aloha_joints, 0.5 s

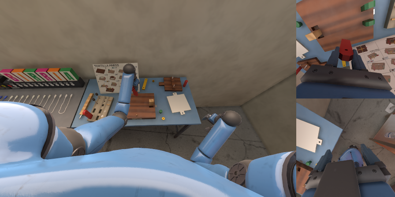R joints 29 -4 130 0 -113 11, 382 -381 200, 21 -11 -97, -64 -77 -5, 94. L joints -1 26 93 0 -113 -17, 594 207 215, 11 0 -99, 30 95 3, 39. Torso joints 808. Base. Camera 99 11 870, 53 8 -84, 16 -99 0
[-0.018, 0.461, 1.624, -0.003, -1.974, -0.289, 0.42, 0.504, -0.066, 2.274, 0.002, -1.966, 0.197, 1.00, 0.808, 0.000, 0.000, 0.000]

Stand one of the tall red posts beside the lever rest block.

[-0.235, 0.546, 1.389, 0.002, -1.929, 0.298, 0.32, 0.504, -0.067, 2.275, 0.002, -1.966, 0.197, 1.00, 0.808, 0.000, 0.000, 0.000]
